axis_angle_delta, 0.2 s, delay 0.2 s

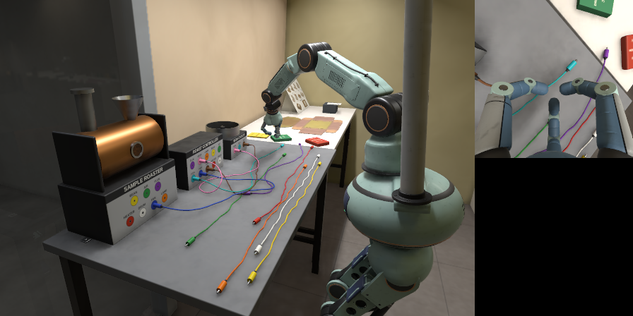R 505 -495 89, 7 -42 -91, -97 -23 3, 21, tips 0 -18 133, 16 9 132, -16 9 132. Base. Camera 4 1033 534, 40 -85 -34, -91 -42 -1

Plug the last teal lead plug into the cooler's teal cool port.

position: -1.7 -2.8 -2.4; rotation: -0.60 0.79 0.09 14.7; gripper: 2.1; thumb: 0.0 0.0 0.0; index: 0.0 0.0 0.0; middle: 0.0 0.0 0.0
base: 0.0 0.0 0.0
